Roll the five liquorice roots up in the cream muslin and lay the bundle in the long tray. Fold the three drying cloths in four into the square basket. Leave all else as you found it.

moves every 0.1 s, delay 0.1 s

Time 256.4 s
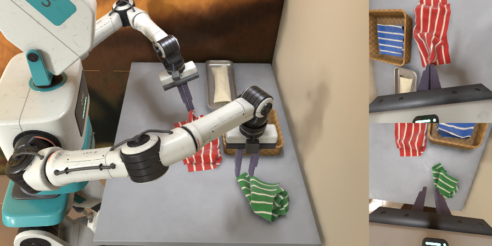C544 R543706413500600500600500499027e479643373 L506721501529596495407527474002e445658567

L489512498500499499500
L491512498500499499500
L493512498500499500500
L495513497500499500500
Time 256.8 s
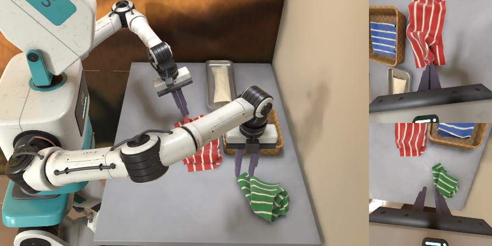C544 R543706413500600500600500499027e479643373 L501726500530595496408528472002e444660569

L496513497
L496511498500499499500e501501499
L497509499
hold
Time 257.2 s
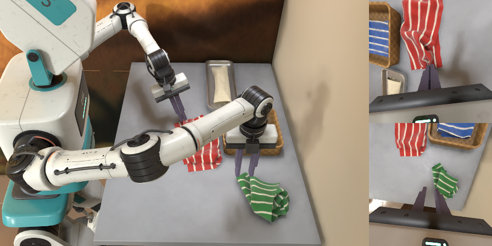C544 R543706414500600500600500499027e479643373 L499732499531595497409529470002e445661569

L499502500
hold
hold
R497500501501502499500 L500493500501500500500
R493500502504504498500 L500486499502500500500
